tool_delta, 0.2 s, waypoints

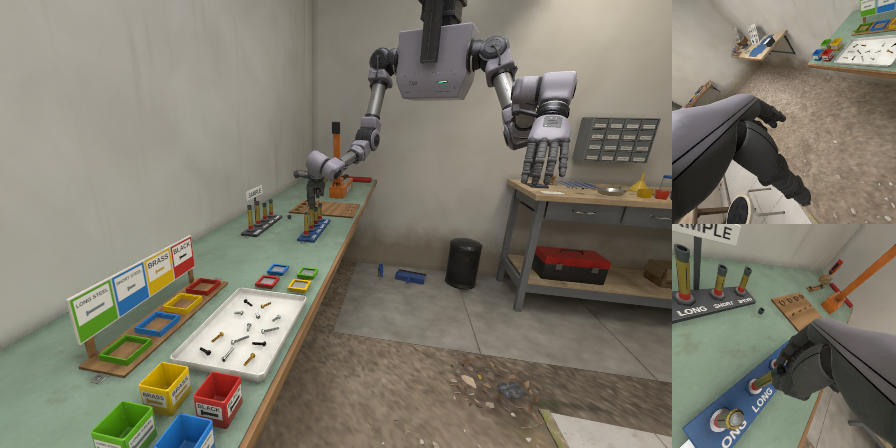R -97 346 1321, 0 100 0, -14 0 99, 11, tips 15 35 124, 22 63 125, 5 60 124, -12 43 56, -28 40 50. L 459 111 740, 0 100 0, 53 0 85, 96, tips 15 12 123, 26 -105 124, 5 -106 125, -16 -106 122, -40 -102 103. Base. Camera 464, 1 31 95, 100 -2 0

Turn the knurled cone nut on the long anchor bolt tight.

R499500499500500457503t500500500i500502500m500502500r500500500l500499501 L500500500t500500500 B500500500
